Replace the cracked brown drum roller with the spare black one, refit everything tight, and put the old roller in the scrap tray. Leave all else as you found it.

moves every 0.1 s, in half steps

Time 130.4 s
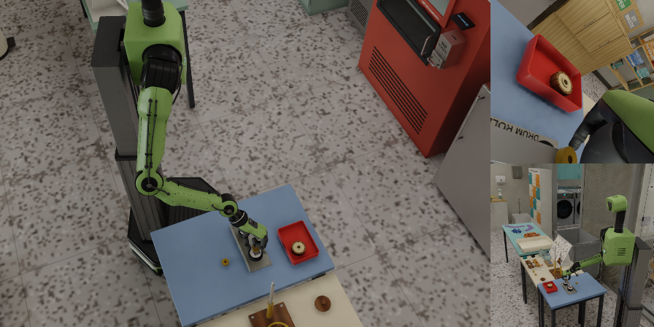C555 R510950470497592461600500493018t515524624i515570625m506543574r490540566e421871494

R500498502500500500500
Rt499505500i500494500
R500500500
Rt500505500i500494500
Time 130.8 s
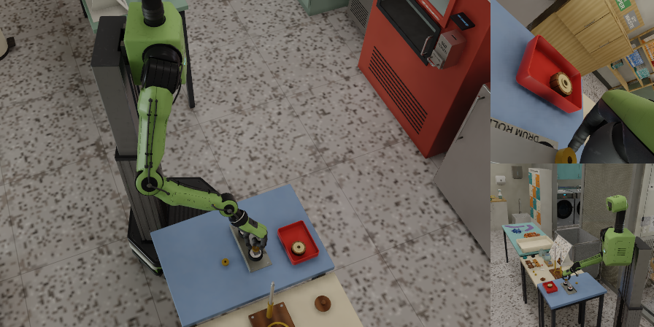C555 R510949470497592461600500493012t515528624i515567626m506543574r490540566e421871494

Rt500505500i500499500
Rt501502499i501495499
Rt501510497i502487496m500500498r500500498
Rt502516495i503480494m501500497r500500497
Rt502519494i503478493
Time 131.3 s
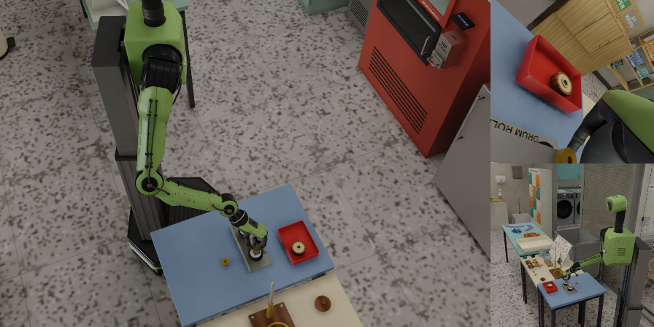C555 R510950470497592461600500493010t515530624i516565625m506543572r490540564e421871494

R500500500504508499500m500500497r500500497
R498500498511520496500m500500497r500500497
R498498498516528493500m500500497
R499498496518532492500t504519494m500500497r500500497
